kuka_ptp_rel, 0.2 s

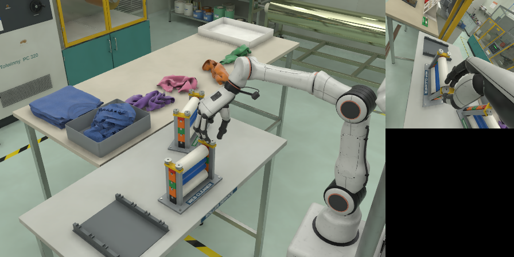R joints 8 0 96 11 81 -91, 571 54 221, 0 0 -100, 62 78 0, 30, tips 22 41 177, 34 92 178, 9 92 178, -14 57 94, -30 56 84. Torso joints 388. Base. Camera -46 1205 1103, 44 -71 -54, -85 -53 0

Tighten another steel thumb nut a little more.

PTP_REL {A1 0.16, A2 -0.03, A3 1.53, A4 1.40, A5 -1.31, A6 -1.26}
GRIP(29.1)
SET_thumb({thumb_x -0.1, thumb_y 1.5, thumb_z 0.0})
SET_index({index_x 0.0, index_y -1.7, index_z 0.0})
SET_middle({middle_x 0.0, middle_y -1.5, middle_z 0.0})
